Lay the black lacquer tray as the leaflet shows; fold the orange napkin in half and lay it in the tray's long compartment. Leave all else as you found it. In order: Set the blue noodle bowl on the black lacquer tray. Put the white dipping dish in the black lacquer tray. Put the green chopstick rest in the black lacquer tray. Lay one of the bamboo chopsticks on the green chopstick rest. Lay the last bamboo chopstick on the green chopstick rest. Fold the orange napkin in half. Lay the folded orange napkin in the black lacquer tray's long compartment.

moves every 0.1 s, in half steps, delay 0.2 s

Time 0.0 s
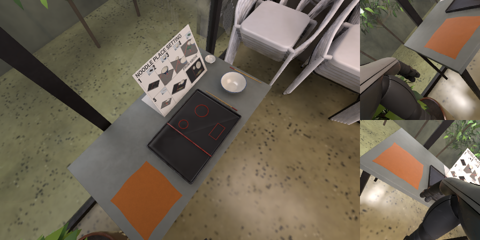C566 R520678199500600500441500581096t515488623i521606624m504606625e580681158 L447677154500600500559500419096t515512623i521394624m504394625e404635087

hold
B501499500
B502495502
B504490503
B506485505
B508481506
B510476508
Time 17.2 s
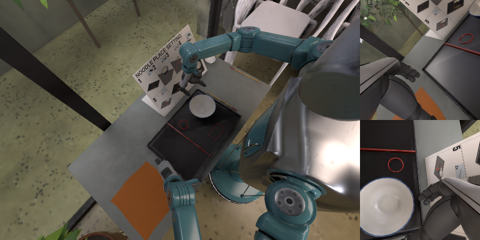C566 R510682377557582498418557492085t515497624i521597625m504597625e565637407 L479680271500600500565500424096t515512623i521394624m504394625e513616184

R567482603504540522500
R568484600506542521500
R569488600510544520500
R568492600512546521500
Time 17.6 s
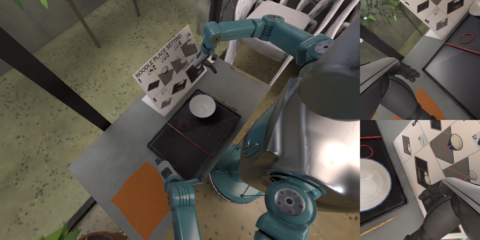C566 R524678399539591485411542520087t515496624i521598626m504598625e592636422 L479680271500600500565500424096t515512623i521394624m504394625e513616184

R564496602514546520500
R552508604516546519500
R537522607518546518500
R516542604519544515500
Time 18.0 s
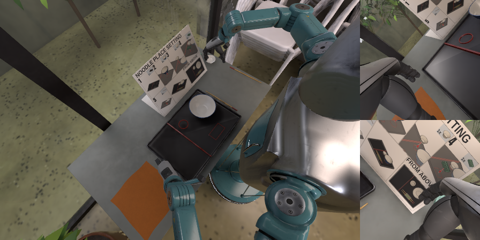C566 R537677421519597484419525553087t515496624i521598626m504598625e618629426 L479680271500600500565500424096t515512623i521394624m504394625e513616184

R496554596518540513500
R485558581517534512500
R479552566515528508500
R483538546512520505500
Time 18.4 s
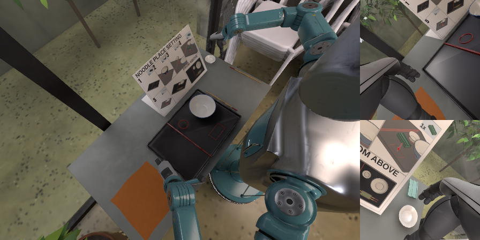C566 R538686443504600493437508578087t515496624i521598626m504598625e626627426 L479680271500600500565500424096t515512623i521394624m504394625e513616184

R488526530508512503500
R494514514504506500500
hold
hold
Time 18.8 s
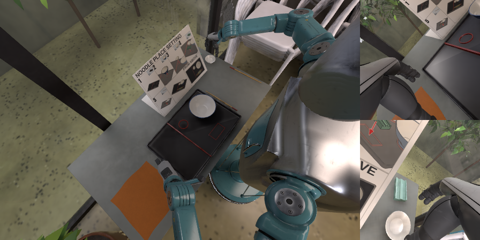C566 R535693453500600500448500585087t515496624i521598626m504598625e621633425 L479680271500600500565500424096t515512623i521394624m504394625e513616184

hold
R500512500
R500524500
R499538498
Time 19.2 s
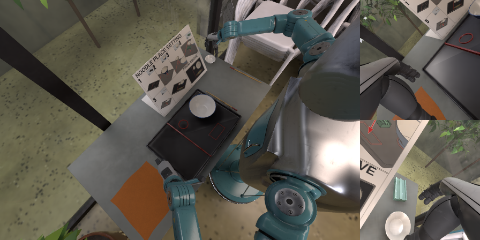C566 R535694453500600500448500586087t515496624i521598626m504598625e620634425 L479680271500600500565500424096t515512623i521394624m504394625e513616184

R502548499
R502546499
R500540500
R500536500
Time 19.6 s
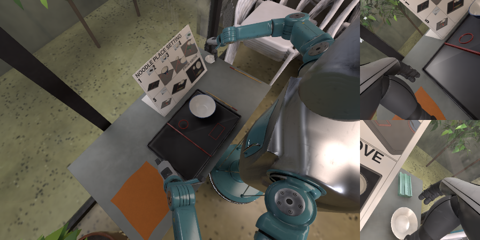C566 R535702453501600500448500586087t515496624i521598626m504598625e619637424 L479680271500600500565500424096t515512623i521394624m504394625e513616184

R501532502
R500530500
R500526500
R500514500501500502500
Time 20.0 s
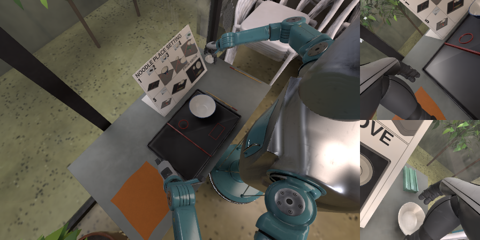C566 R535710453500600500448500586087t515496624i521598626m504598625e618641423 L479680271500600500565500424096t515512623i521394624m504394625e513616184

hold
hold
Rt500502500i500498500m500497500
Rt500508500i500492500m500492500
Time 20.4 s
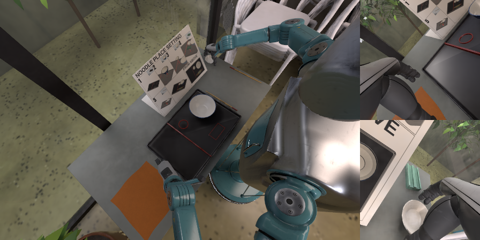C566 R535712453500600500448499586087t515496624i521598626m504598625e618642422 L479680271500600500565500424096t515512623i521394624m504394625e513616184

Rt500511500i500489500m500488500
Rt500511500i500489500m500488500
Rt500500499i500501500m500499500
Rt500504500i500498500m500499500
Rt500505500i500497500m500499500
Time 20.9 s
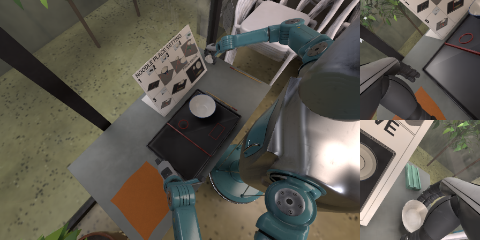C566 R535713453500600500448499586066t515506625i521587626m504587625e618642422 L479680271500600500565500424096t515512623i521394624m504394625e513616184

Rm500497500
Rt500499500i500500499
Rt500501500i500500499m500499500
Rt500505500i500497500m500499500
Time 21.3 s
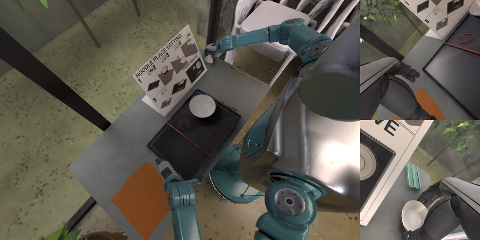C566 R535713453500600500448499586061t515509624i521586626m504586625e618642422 L479680271500600500565500424096t515512623i521394624m504394625e513616184

Rm500499500
Rt500506500m500497500
R500492500i500496500
R500482500e501486506
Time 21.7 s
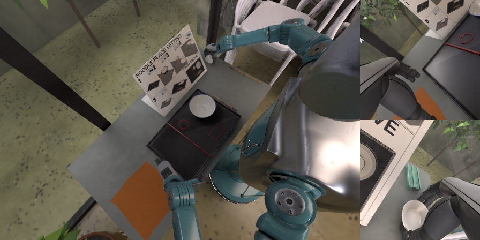C566 R535713453500600500448499586060t515510624i521585625m504585626e618642422 L479680271500600500565500424096t515512623i521394624m504394625e513616184

R500470500
R500462500
R500468500
R500476500
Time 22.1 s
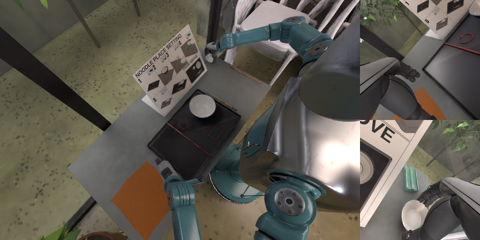C566 R535709453500600501448499586059t515510625i521585625m504584626e618640423 L479680271500600500565500424096t515512623i521394624m504394625e513617184

hold
R499496498
hold
hold
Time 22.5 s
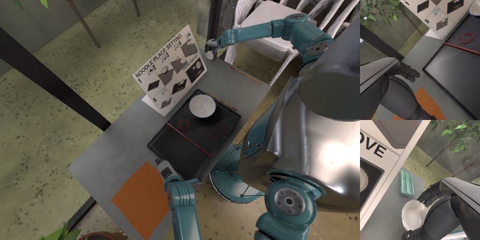C566 R535704453500600501448499586059t515510625i521585625m504584626e619638424 L479680271500600500565500424096t515512623i521394624m504394625e513616184

R508494489500498500500
R516486474500496500500
R526474454499492498500
R527464433497488499500
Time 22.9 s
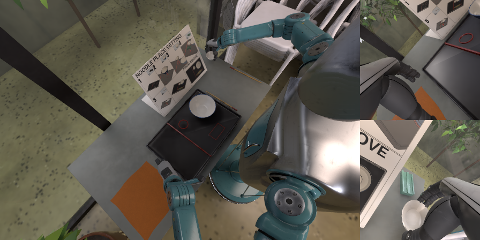C566 R536703451500600500447499585059t515510625i521585625m504584626e620637424 L479680271500600500565500424096t515512623i521394624m504394625e513616184

R515454412498486501500
R497446399498486501500
R474444394499490498500
R457446396499492498500
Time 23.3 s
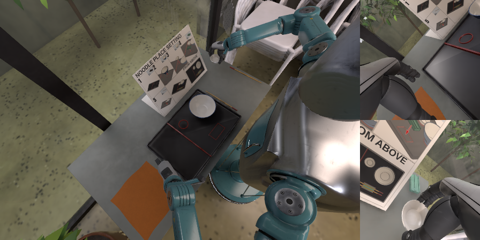C566 R540694435499600500440500580059t515510625i521585625m504584626e627631424 L479680271500600500565500424096t515512623i521394624m504394625e513616184

R444450401499492498500e424536500
R435450405499494498500e404538496
R428452409498496501500e388538486
R425454412498496501500e381532476
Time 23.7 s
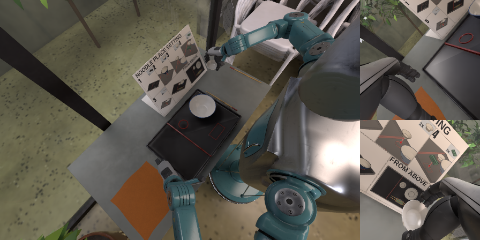C566 R531683413500600500435500576059t515510625i521585625m504584626e618636424 L479680271500600500565500424096t515512623i521394624m504394625e513616184

R422456414499496498500e377522467
R420458415499496498500e374510458
R419462413500496500500e379502450
R421468412e387484449
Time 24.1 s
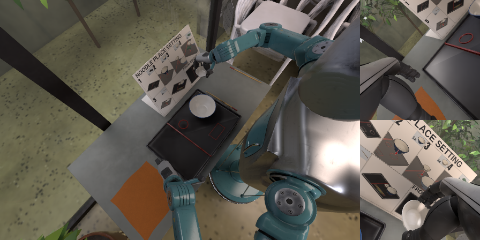C566 R515673394500600499433501575059t515510625i521585625m504584626e592643419 L479680271500600500565500424096t515512623i521394624m504394625e513616184

R421474408500496500500e394454452
R423482404500494500500e403438452
R430500403501494502500e417460441
R439522403499494503500e431492429
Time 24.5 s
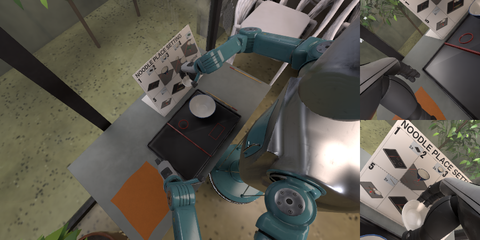C566 R498667374501600499431501573059t515510625i521585625m504584626e567639408 L479680271500600500565500424096t515512623i521394624m504394625e513616184

R459554409498492501500
R481580420498490501500
R501600435498490501500
R514608446498492501500e507554470
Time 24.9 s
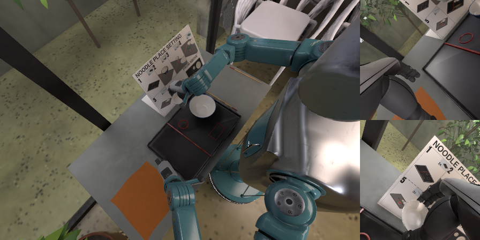C566 R487674354501600499428501569059t515510625i521585625m504584626e552635394 L479680271500600500565500424096t515512623i521394624m504394625e513617184

R518600455498492501500e510548475
R514586462499492503500t501505500i499497500e509540478
R511562472
R507540483500498500500
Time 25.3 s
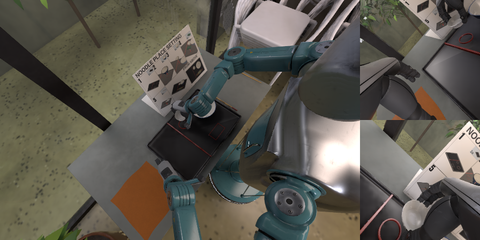C566 R489696343501600499424501564059t515510625i521585625m504584626e552646386 L479680271500600500565500424096t515512623i521394624m504394625e513617184

R505520491
hold
hold
hold
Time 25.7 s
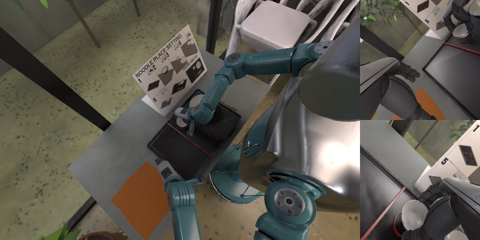C566 R491704339500600499423501563059t515510625i521585625m504584626e554651383 L479680271500600500565500424096t515512623i521394624m504394625e513617184

hold
R501510502498500501500
R501522502
R501528502498498501500
R500524500
R500520500498500501500
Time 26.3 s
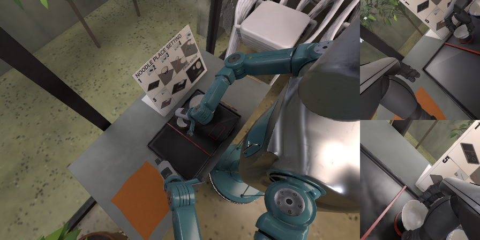C566 R491706339500600498423501563059t515510625i521585625m504584626e554652383 L479680271500600500565500424096t515512623i521394624m504394625e513617184

R500516500
hold
R500504500t500504500i500498500m500499500
Rt500501500i500499500
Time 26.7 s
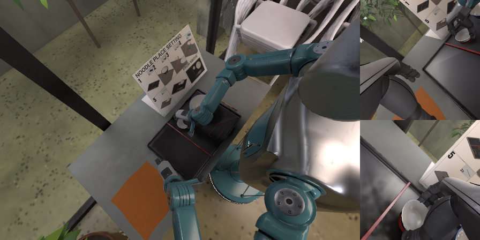C566 R491710339500600497422502563059t515510625i521585625m504584626e556654383 L479680271500600500565500424096t515512623i521394624m504394625e513617184

Rt500499500i500501500m500501500
Rt500499500i500501500m500502500
Rt500498500i500502500m500503500
Rt500497500i500503500m500503500
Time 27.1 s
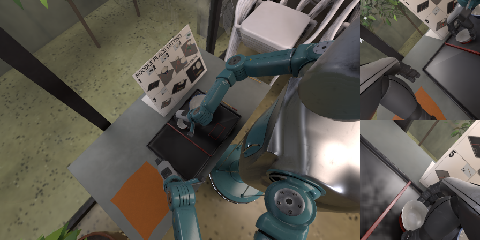C566 R491711339500600497422502563061t515509625i521585625m504585626e556654383 L479680271500600500565500424096t515512623i521394624m504394625e513617184

Rt500494500i500506500m500506500
Rt500493500i500506500m500507500
hold
hold
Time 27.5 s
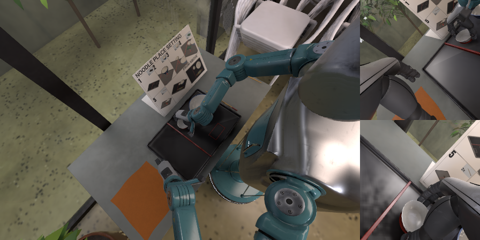C566 R491711339500600497422502563070t515504625i521590625m504590626e556654383 L479680271500600500565500424096t515512623i521394624m504394625e513617184

hold
hold
R500484500
R501466502t500497500i500504500m500503500
R505444511t500491500i500509500m500509500e492474520
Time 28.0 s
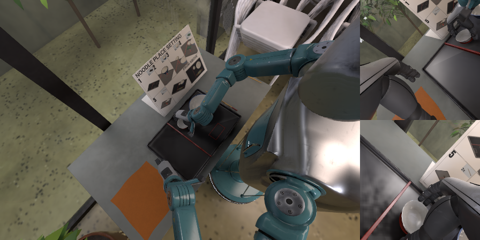C566 R491711339500600497422502563077t515500625i521593625m504594626e556654383 L479680271500600500565500424096t515512623i521394624m504394625e513617184

R511428522t500490499i500510500m500510500e496464533
R520424550502496499500
R531428576501494497500
R539432592499494498500
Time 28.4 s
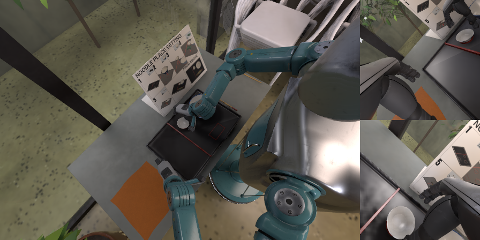C566 R492697343499600497422501562096t515491624i521603625m504602626e555649387 L479680271500600500565500424096t515512623i521394624m504394625e513617184

R544436597500494500500e561460586
R550448600502494499500i500502499e573460584
R557460601502494499500e588464579
R560472604e600468571
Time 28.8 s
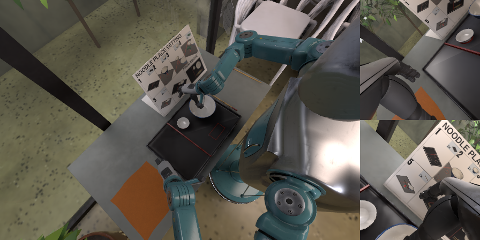C566 R501683363499600497419501559096t515490624i521602626m504604626e565642405 L479680271500600500565500424096t515512623i521394624m504394625e513616184

R563482605502496499500e611466561
R567488603
R569494602499496498500
R569498602
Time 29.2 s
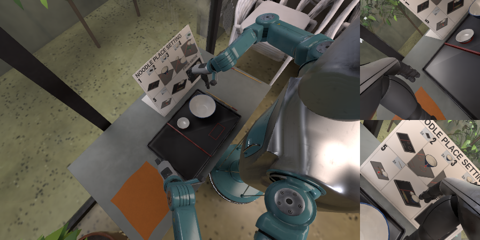C566 R514678386500600499417500556096t515490624i521600626m504604626e586634421 L479680271500600500565500424096t515512623i521394624m504394625e513616184

R569500602500498500500
R569504602502496499500
R566506606
R559510609500498500500
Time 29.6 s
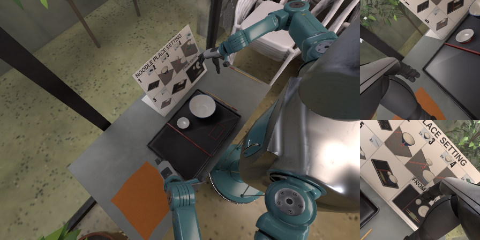C566 R529677408500600498416501554096t515490624i521600626m504604626e613627427 L479680271500600500565500424096t515512623i521394624m504394625e513616184

R551512611500496500500
R535516615500494500500
R514520618500494500500
R479526611503494501500
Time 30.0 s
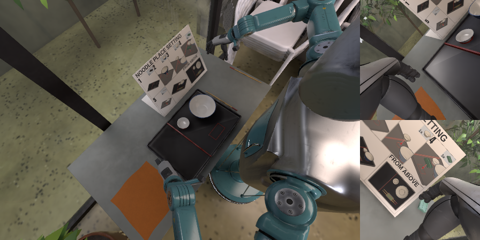C566 R541680432500600499414501551096t515490624i521600626m504604626e632618425 L479680271500600500565500424096t515512623i521394624m504394625e513616184

R446530598503494501500e436528514
R419532580503494501500
R402532564503494501500
R405530547502494499500
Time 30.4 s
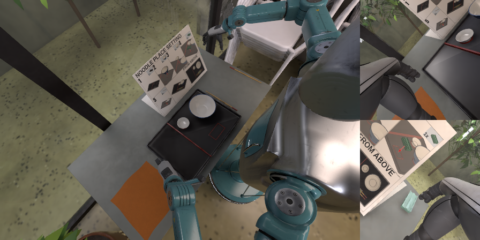C566 R534685455500600499412501547096t515490624i521600626m504604626e627621426 L479680271500600500565500424096t515512623i521394624m504394625e513616184

R417526539502494499500
R438518528
R460512518503498501500
R479506508503498501500
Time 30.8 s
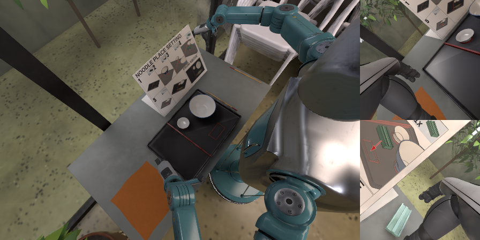C566 R515691465500600499410501543096t515490624i521600626m504604626e604629426 L479680271500600500565500424096t515512623i521394624m504394625e513617184

R491502500
R497500499
hold
R499502498
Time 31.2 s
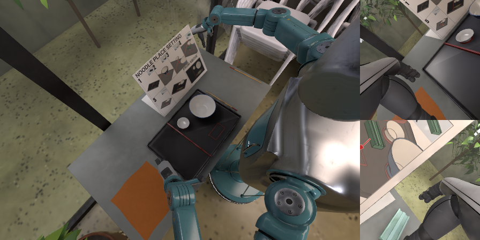C566 R512692467500600500409500542096t515490624i521600626m504604626e596631425 L479680271500600500565500424096t515512623i521394624m504394625e513617184

R500512500
R498524501
R496540502
R496554502
R498558501502500499500
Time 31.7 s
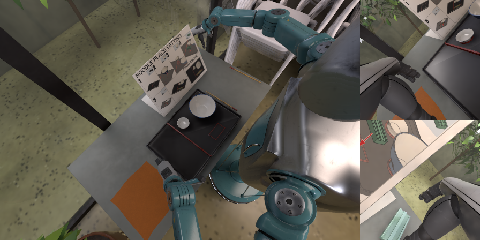C566 R511695467500600500409500542096t515490624i521600626m504604626e596632424 L479680271500600500565500424096t515512623i521394624m504394625e513617184

R498552501
R498544501
R498536501
R500530500
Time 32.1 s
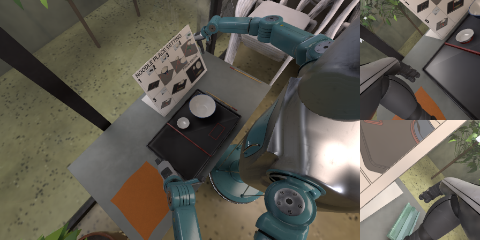C566 R511707467500600500409500542096t515490624i521600626m504604626e591638421 L479680271500600500565500424096t515512623i521394624m504394625e513617184

R500524500
R501514502
hold
R500500500
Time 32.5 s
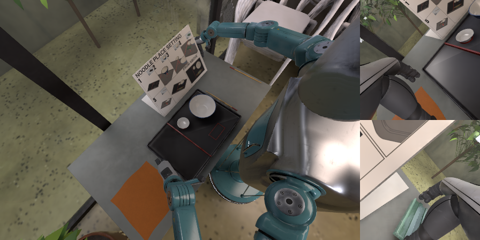C566 R511713467500600500409500542096t515490624i521600626m504604626e588641419 L479680271500600500565500424096t515512623i521394624m504394625e513617184

Rt500505501i500502500m500498500
Rt500511501i500496500m500493500
Rt500514500i500492499m500489499
Rt500511500i500491500m500489500
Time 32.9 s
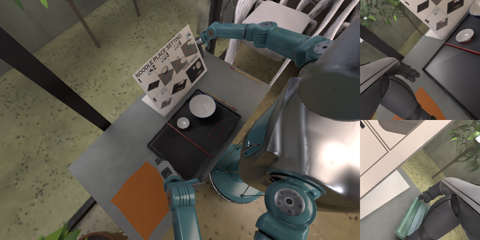C566 R511714467500600500409500542096t515491624i521600626m504604626e588642418 L479680271500600500565500424096t515512623i521394624m504394625e513617184

Ri500492499m500488500
Rt500502500i501500500m500501500
Rt500508501i500499501m500501500
Rt500514501i500497501m500501500
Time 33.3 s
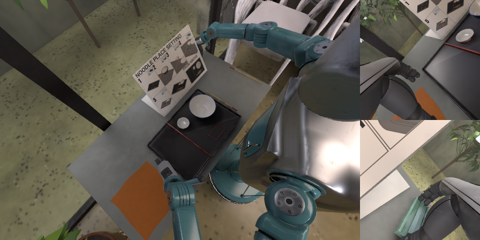C566 R511714467500600500409500542076t515501624i521593626m504593625e588642418 L479680271500600500565500424096t515512623i521394624m504394625e513617184

R500498500i500494501m500497500
R500490500t500510501i500492501m500495500
R500482500t500509500
R500470500
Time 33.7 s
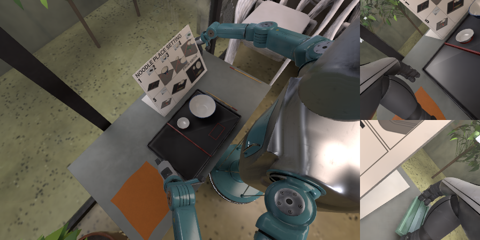C566 R511714467500600500409500542076t515504625i521594626m504595625e588642419 L479680271500600500565500424096t515512623i521394624m504394625e513617184

R500464500m500496500e513476513
R500468500
R500476500
R500488500
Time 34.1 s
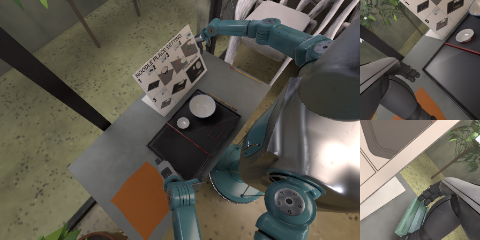C566 R511708467500600501409500542075t515503625i521593626m504594625e590638421 L479680271500600500565500424096t515512623i521394624m504394625e513616184

hold
hold
R511494495500498500500
R529490490500494500500
